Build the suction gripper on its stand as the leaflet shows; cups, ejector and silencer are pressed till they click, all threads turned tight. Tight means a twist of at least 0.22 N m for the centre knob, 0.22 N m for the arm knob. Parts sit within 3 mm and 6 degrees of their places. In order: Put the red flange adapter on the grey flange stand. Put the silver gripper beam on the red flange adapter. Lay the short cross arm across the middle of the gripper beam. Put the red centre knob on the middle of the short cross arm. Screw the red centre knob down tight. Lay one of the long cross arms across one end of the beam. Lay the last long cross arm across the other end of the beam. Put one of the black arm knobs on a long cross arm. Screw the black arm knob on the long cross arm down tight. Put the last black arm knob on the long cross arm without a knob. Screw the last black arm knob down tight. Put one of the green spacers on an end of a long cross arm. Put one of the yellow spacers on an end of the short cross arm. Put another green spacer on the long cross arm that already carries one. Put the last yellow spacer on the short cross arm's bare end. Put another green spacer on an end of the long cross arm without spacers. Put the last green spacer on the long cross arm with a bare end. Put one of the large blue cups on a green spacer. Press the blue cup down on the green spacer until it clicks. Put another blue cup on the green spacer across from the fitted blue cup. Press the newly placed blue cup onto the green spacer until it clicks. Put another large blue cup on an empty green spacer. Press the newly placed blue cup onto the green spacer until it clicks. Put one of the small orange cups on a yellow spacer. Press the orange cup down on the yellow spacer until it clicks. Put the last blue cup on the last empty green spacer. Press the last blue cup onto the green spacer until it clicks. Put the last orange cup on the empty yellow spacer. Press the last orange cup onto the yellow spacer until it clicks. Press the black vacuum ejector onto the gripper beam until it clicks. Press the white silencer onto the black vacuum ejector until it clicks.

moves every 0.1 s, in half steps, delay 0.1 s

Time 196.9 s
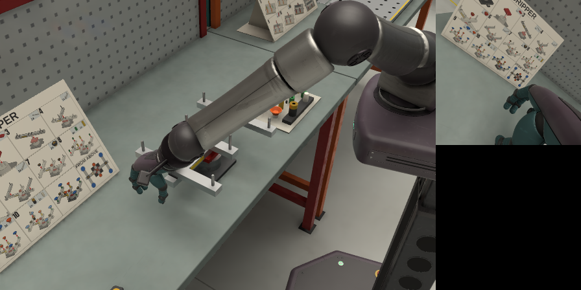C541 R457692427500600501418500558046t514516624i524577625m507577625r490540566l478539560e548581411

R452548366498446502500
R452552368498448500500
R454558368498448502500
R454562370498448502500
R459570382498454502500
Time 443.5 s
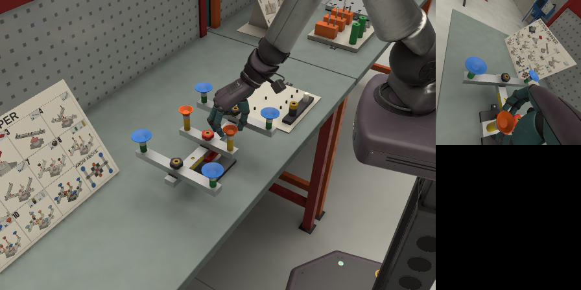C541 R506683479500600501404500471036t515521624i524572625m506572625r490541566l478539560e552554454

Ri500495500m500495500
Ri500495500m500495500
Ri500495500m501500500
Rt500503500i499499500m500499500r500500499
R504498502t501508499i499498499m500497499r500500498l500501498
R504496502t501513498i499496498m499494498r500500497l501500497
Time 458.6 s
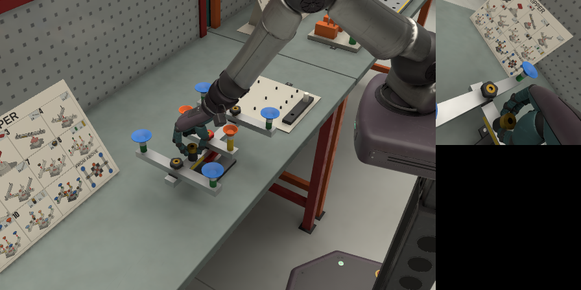C541 R480698475501600499400501509017t516527624i525559624m507560624r490543556l478542551e537572441

R506520500
R504514500
R504508500e499506492
R504502500500500498500
R504496500
R504492502
R504492502
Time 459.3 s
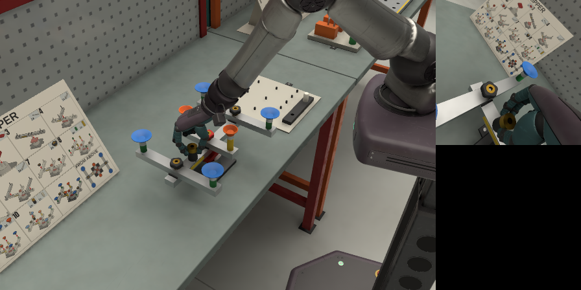C541 R480698475502600499400502510017t516528624i525560625m507561625r490543556l478542551e538572440

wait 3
Rt502529489i497485494m498486493
Rt501510497i499495498m499495498
Rt500499500i500501500m500501500
Rt500497500i500503500m501503500
Rt500495500i500505500m501505500
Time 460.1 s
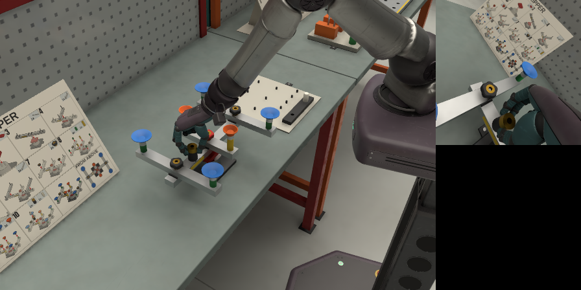C541 R480697475502600500400502509020t516527624i525561625m507562625r490543556l478542551e538571440

Rt499491500i500512500m500512500r500498503l500499504
Rt499494500i499511500m499510500r500497504l500499503
Rt499498500i498506500m499506500r500499505l501498506
Rm499501500r500499503l500500503
Rr500500502l500501503
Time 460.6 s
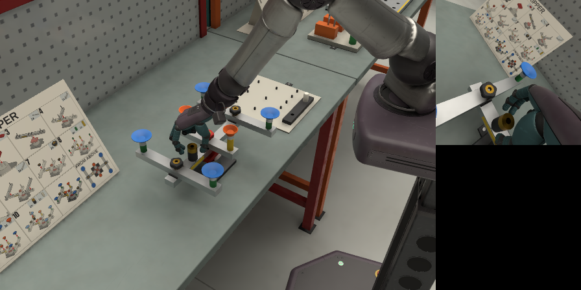C541 R480697475502600499400502509040t515519624i524574625m507574625r490540560l478540554e538571441

Rr500500502l500500502
Rr500500502l501500502
Rr500500502
Rr500500502l501500501
Rr500500502l500499501
R502492500r500500502
R502462500l500499501
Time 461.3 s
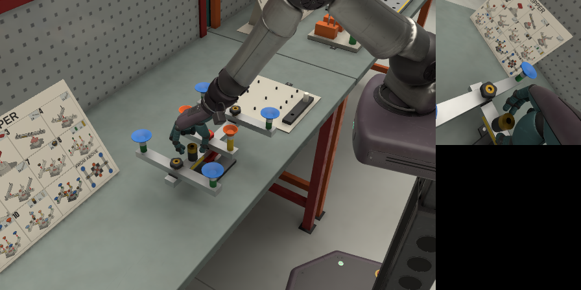C541 R480697475502600499400503509038t515520624i523573625m506573625r490540565l478540559e538571441

R506426502
R519396516500504500500
R536386531500508500500t500503500i500497500m500497500e588400561
R558398553500514500500t501509499i500496500m500496499r500500499l501500499e588412555
R577418572500518500500t500503500i500498500m500498500r500499500l501500500
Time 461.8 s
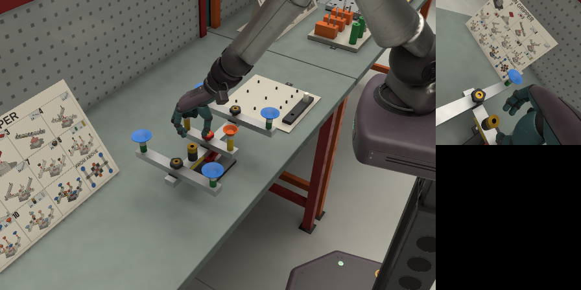C541 R482684477502600499401502511037t515520624i523573625m506573625r490540566l478539560e548559448

R591446587500522500500t501511498i500495499m500494498r500500499l500500499
R599466594500522500500t499498500i500501500m500501500r500500501l500500501
R605486598500524500500t499497501m500501501l500500501
R607498599502524500500i500502501l501500500e511490513
R607508599502526500500e495502512
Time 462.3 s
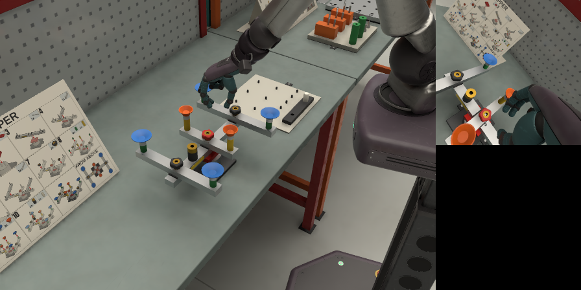C541 R500672495502600499404502526030t515525624i523570625m507570625r490540566l479539560e560548455

R607514599502526500500e483510517
R605520598500526502500e472516528
R605524598500524502500e463524537
R605528598502524500500
R605532598502524500500
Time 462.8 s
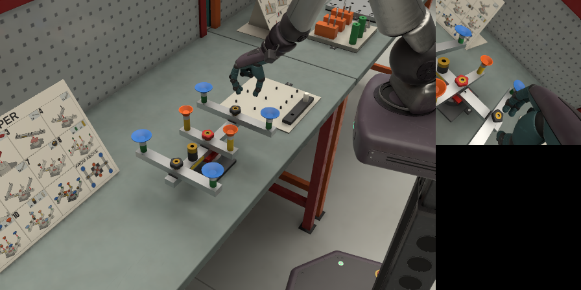C541 R520676514501600499409501542032t515523624i523570626m507571626r490540566l479539560e557549459

R603536596502524500500
R603540596502524500500
R603542596502524500500e447560590
R603544596500524500500e450566600
R601546594500524502500e460572607
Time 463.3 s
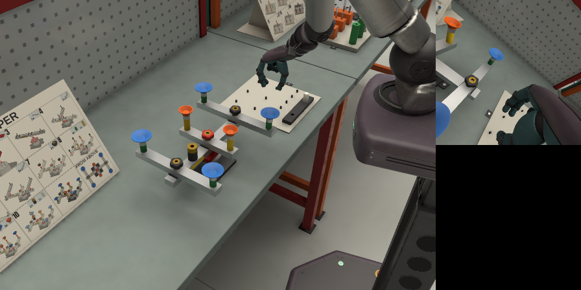C541 R540684533501600500418501557032t515523624i523570626m507571626r490540566l479539560e547558473

R601550592500524502500
R599554592502524500500
R599558590502524500500
R597562588502524500500
R594566586502522500500e507590613
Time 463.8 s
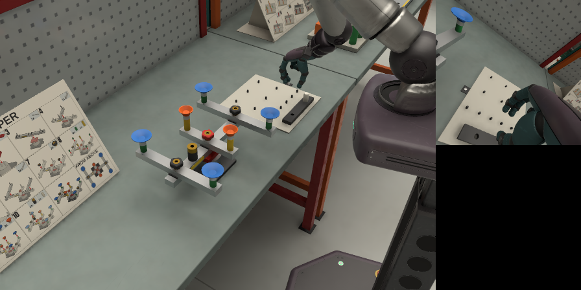C541 R557693550500600500427500568032t515523624i523570626m507571626r490540566l479539560e542572495

R582572575502520500500
R567570561500516500500
R545554538
hold
R510512507502502500500
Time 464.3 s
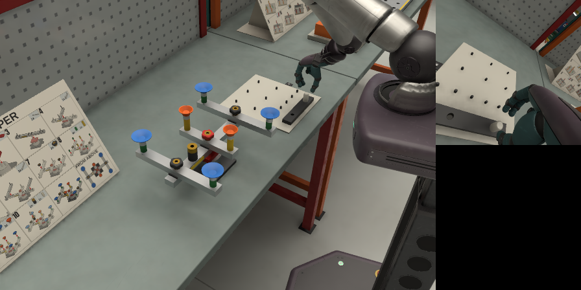C541 R573707564500600500436500577032t515523624i523570626m507571626r490540566l479539560e544588514

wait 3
R502498498
hold
hold
R500498496
hold
hold
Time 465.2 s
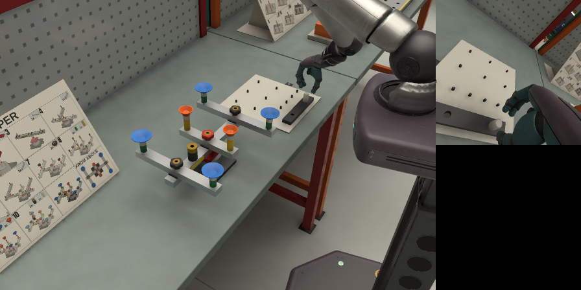C541 R573708565500600501437500577032t515523624i523570626m507571626r490540566l479539560e544590516

hold
hold
R502518500
R500536500
R500550500
R500550498
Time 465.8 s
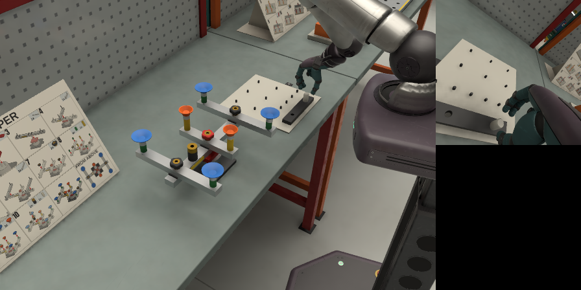C541 R573710565500600501437500577032t515523624i523570626m507571626r490540566l479539560e544592517

R502534498
R502518498
hold
Rt500506500i500494500m500494500
hold
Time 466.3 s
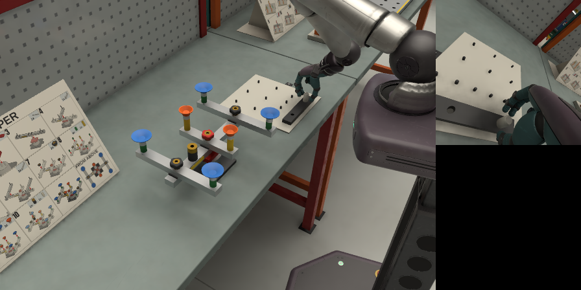C541 R573716565500600501437500577032t515523624i523570626m507571626r490540566l479539560e544598519

Rt500506500i500494500m500494500
Rt500505500i500494500m500494500
Rt500504500i500494500m500494500
Rt500504500i500494500m500494500
Rt500505500i500494500m500494500
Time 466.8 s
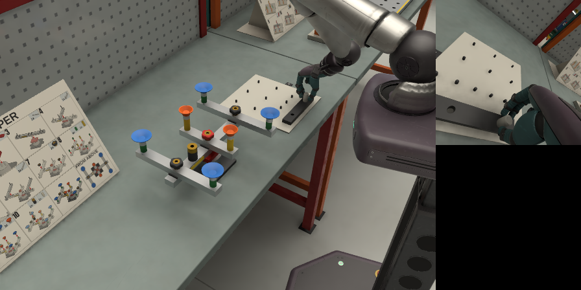C541 R573716565500600501437500577015t515531625i524561626m507561626r490540566l479539560e544598519

Rt500500499i500499500m500494500
Rt501505499i499497499m500498499r500500499
Rt501511497i499495498m499497497r500500497l500500498
Rt501514496i499494498m499496497l500500497
Rt501511497m500496498r500500497
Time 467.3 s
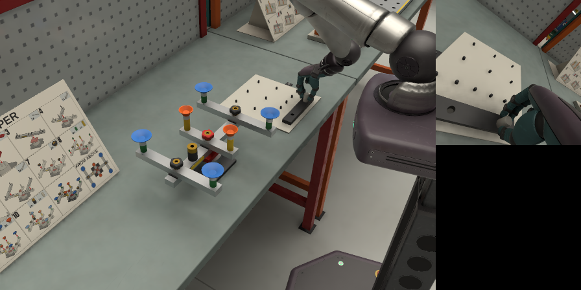C541 R573716565500600501437500577011t515532625i524558626m506558626r490540565l479539559e544598519

Rm500496498r500500497l501500497
Rr500500497
Rr500500497l501501498
Rm500495498r500500497l500500498
Rl500500498
